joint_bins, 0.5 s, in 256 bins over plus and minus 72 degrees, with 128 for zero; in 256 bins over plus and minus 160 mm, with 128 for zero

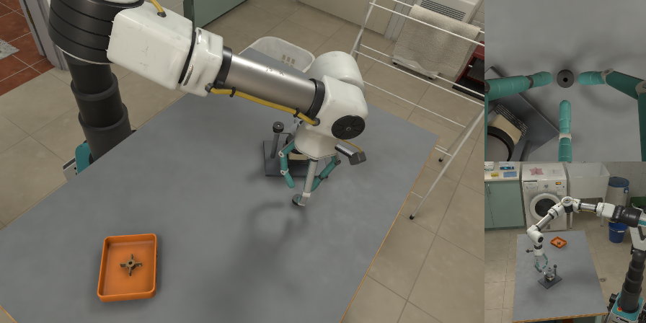R joints -46 91 26 72 -83 70 -19, 390 -666 48, 0 0 -100, -100 -1 0, 35, tips 0 -24 199, 20 12 199, -21 12 199. Torso joints 427. Base. Camera 64 -1062 706, 27 59 -76, 94 -34 7

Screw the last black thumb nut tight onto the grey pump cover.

119 134 122 126 138 115 126 51 128 128 128 128 128 128 128 128 128 128 128 128 128
